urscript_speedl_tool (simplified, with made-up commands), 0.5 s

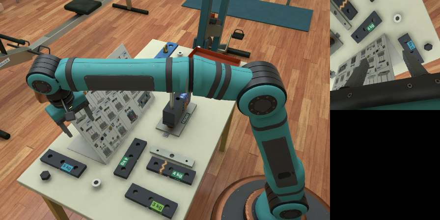R -276 667 601, 14 98 10, -73 17 -66, 74. Base. Camera 914, 0 71 71, 100 0 0

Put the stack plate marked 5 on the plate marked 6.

speedl(in_tool([-0.150, 0.147, 0.160, 0.01, -0.13, -0.56]), a=5)
rq_move(83)
set_base([0.000, 0.000, 0.000])
